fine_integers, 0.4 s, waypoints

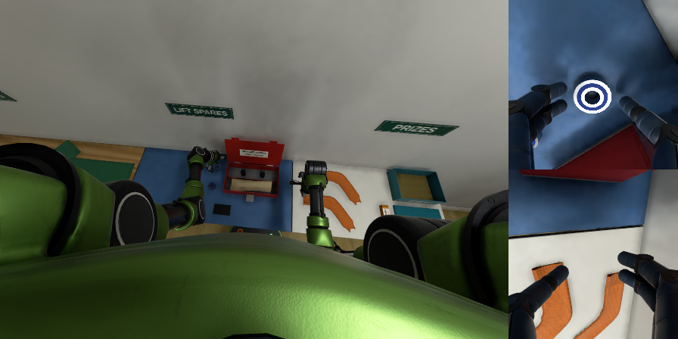R 403 -224 133, 36 0 -93, 93 7 36, 58, tips 0 -38 145, 12 37 147, -12 37 146. L 503 284 28, 0 0 -100, 70 -72 0, 61, tips 0 40 145, 12 -38 147, -12 -38 147. Base. Camera 91 6 1014, 39 4 -92, 10 -100 0
40271,-22379,13303,19462,20770,3597,5782,0,-3801,14544,1151,3667,14656,-1152,3715,14624,50306,28366,2783,29108,11816,-70,6110,0,3972,14528,1151,-3849,14670,-1152,-3846,14665,0,0,0

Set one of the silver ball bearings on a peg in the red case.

40241,-22416,13328,19464,20771,3598,5742,0,-3837,14569,1152,3759,14646,-1152,3714,14617,50307,28435,1526,29117,11819,-41,6111,0,3976,14530,1151,-3861,14674,-1151,-3885,14668,1,17,3
